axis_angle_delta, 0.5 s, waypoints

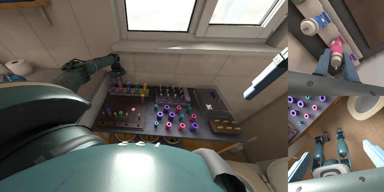R 328 -129 468, 0 0 -100, 0 -100 0, 110. L 523 545 100, 1 0 -100, -94 35 0, 25. Base. Head 32 47. Camera 97 42 605, 58 36 -73, 53 -85 0

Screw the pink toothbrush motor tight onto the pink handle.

right position: 0.0 0.0 0.0
left rotation: 0.00 0.00 1.00 22.9; gripper: 3.6
base: 0.0 0.0 0.0
